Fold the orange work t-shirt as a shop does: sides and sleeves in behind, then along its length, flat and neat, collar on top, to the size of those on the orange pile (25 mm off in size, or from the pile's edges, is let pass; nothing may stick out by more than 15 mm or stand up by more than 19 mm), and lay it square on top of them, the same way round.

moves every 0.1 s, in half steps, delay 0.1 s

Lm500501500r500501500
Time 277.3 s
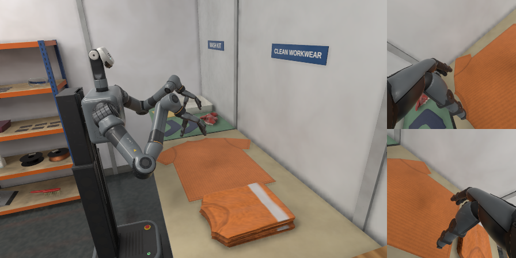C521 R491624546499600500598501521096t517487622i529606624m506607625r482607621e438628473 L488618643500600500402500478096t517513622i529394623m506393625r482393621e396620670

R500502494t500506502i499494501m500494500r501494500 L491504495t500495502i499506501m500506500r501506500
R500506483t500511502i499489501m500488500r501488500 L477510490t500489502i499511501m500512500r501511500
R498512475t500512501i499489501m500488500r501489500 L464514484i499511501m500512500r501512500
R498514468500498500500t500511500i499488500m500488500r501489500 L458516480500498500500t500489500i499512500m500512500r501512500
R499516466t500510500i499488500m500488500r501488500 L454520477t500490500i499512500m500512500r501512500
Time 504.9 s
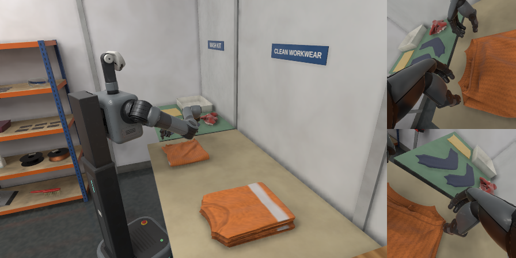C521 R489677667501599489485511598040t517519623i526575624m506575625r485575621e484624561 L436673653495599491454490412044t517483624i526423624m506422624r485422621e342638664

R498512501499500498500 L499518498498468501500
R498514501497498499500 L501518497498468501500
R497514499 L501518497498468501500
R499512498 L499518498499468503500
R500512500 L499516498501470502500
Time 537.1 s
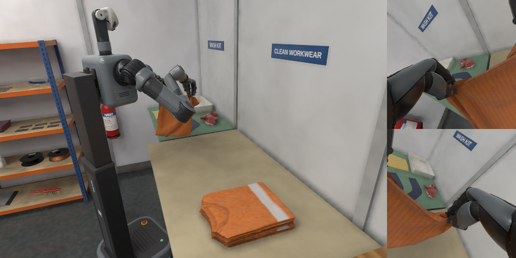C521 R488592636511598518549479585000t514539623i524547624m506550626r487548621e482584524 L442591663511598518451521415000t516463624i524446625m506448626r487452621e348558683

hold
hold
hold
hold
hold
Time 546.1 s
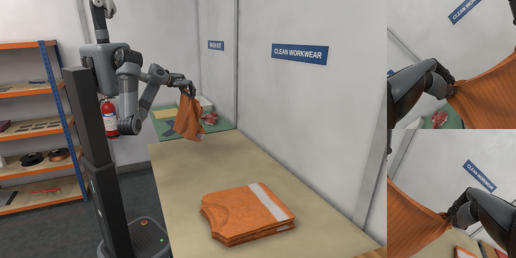C521 R491582585541591509589458520000t514541622i523547624m506551627r487548621e422589500 L479581637541591509411542480000t516462624i524446625m506448626r487452621e365548682

hold
hold
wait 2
R498500501 L498498501
R499500503 L497498503 B500500499
R499500503e492504507 Le492510497 B500500497
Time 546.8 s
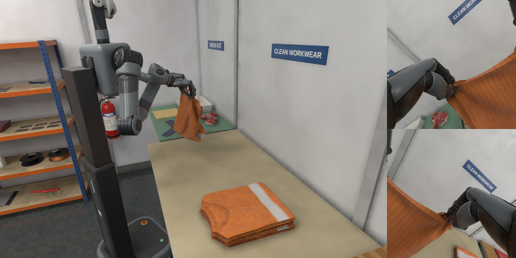C521 R491582585541591510589458520000t514541622i523547624m506551627r487548621e422589500 L479581637541591509411542480000t516462624i524446625m506448626r487452621e365548682

R499500503e496502506 L497500503 B500500495
R499500503 B500500493
R498498505500498500500 L495498504500498500500e497492503 B500500491
R499500507 L494500507e493492505 B500500489
R498500512500496500500 L493498509500498500500e491494504 B500500488
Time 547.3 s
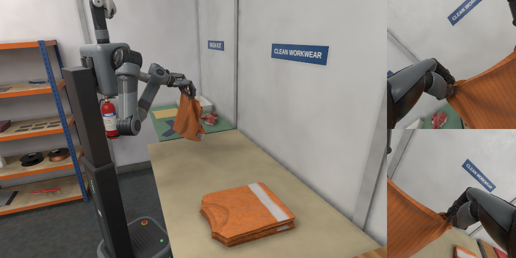C521 R491582584541591509589458518000t514541622i523547624m506551627r487548621e420590501 L480581636541591509411542481000t516462624i524446625m506448626r487452621e366548682

R497500514 L490498513500496500500e486496503 B500500488
R494498517500496500500 L487498516500494500500e484494504 B500500487
R493498520500494500500 L486500519500494500500e483494505 B500500485
R496498521500494500500 L486500519500496500500 B500500483
R496500521500494500500 L486500519500496500500 B500500483
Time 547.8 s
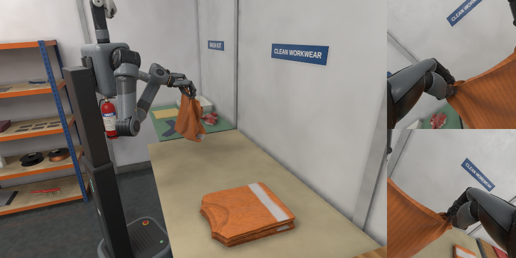C521 R491582582541591508589458518000t514541622i523547624m506551627r487548621e419591501 L481581635541591508411542482000t516462624i524446625m506448626r487452621e369547684

R494500524500494500500 L483498522500494500500 B500500482
R495500526500494500500 L482500525500492500500 B500500481
R493500526500494500500e516506513 L480500525500492500500 B500500480
R492498529500492500500 L480498525500492500500 B500500480
R493498531500492500500 L480498525500492500500 B500500480
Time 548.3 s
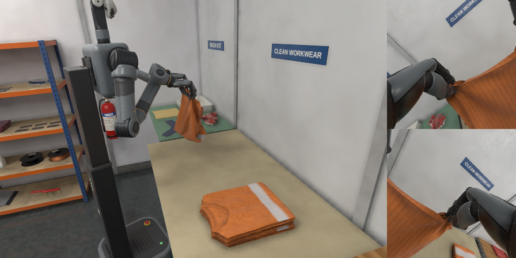C521 R491582581541591508589458517000t514541622i523547624m506551627r487548621e418593502 L481581634541591508411542483000t516462624i524446625m506448626r487452621e371545686

R493500531500492500500 L479500528500492500500 B500500479
R493500531500492500500 L478500530500492500500e471484507 B500500478
R493498531500492500500 L479500528500492500500e473482509 B500500478
R493500531500492500500 L479498528500492500500 B500500478
R494500533502492499500 L478500530500492500500 B500500479
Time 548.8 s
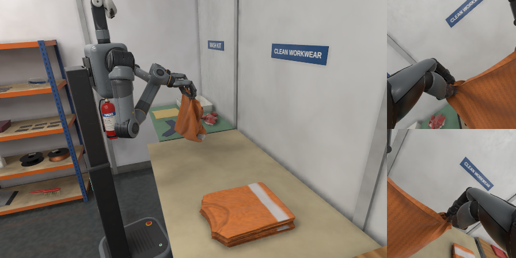C521 R492582581541591507589458516000t514541622i523547624m506551627r487548621e417594503 L482581633541591507411542483000t516462624i524446625m506448626r487452621e374542688

R492498533502492499500 L478500530502492499500 B500500479
R492498533500492500500 L477500529500492500500 B500500479
R492498533500490500500 L477498529500492500500 B500500479
R493500531500490500500 L477498529501492502500 B500500480
R493500531500492500500 L480500530501492502500 B500500481
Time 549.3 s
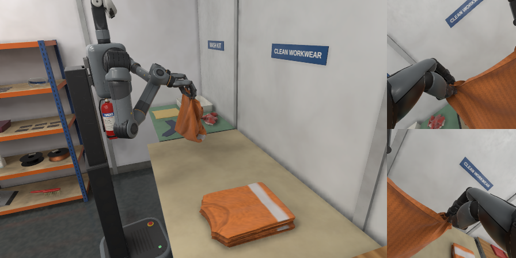C521 R492582581542591508589458517000t514541622i523547624m506551627r487548621e415595505 L482580633542591507411542483000t516462624i524446625m506448626r487452621e376539689

R493500531500492500500 L479500528500492500500 B500500482
R492500529500492500500 L478500526500492500500 B500500483
R494498528500494500500e515500511 L480500525500492500500e476478505 B500500483
R495498526500494500500 L482498525500494500500 B500500484
R494500524501494502500 L483498522500494500500 B500500486
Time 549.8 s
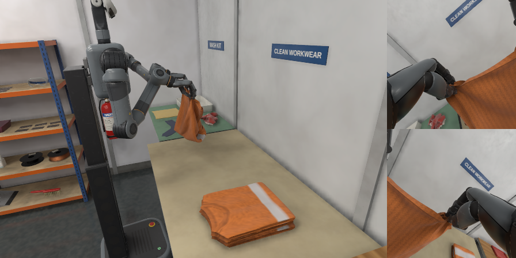C521 R491582581542591507589458517000t514541622i523547624m506551627r487548621e415595506 L481581634541591507411542483000t516462624i524446625m506448626r487452621e377535690

R494500524503494501500 L485500521500494500500 B500500487
R494500524502494499500 L485500521500494500500 B500500488
R495500519500494500500 L485500517500494500500e482498499 B500500490
R496498517500496500500 L487498516e472520494 B500500492
R496498517500496500500 L488498513500496500500e465538493 B500500493
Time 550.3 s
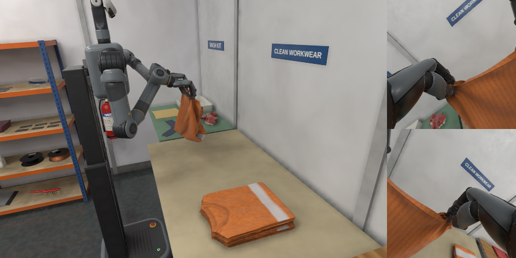C521 R491582582541591508589458518000t514541622i523547624m506551627r487548621e414595507 L481581635541591508411542482000t516462624i524446625m506448626r487452621e376533690

R495500515500496500500 L490500513e468542489 B500500494
R496500510 L494500511502496499500e477532492 B500500496
R499500507500498500500 L495500509e483516496 B500500498
R500500506 L494498507e488506496
R500500504 L495500504500498500500e488508498
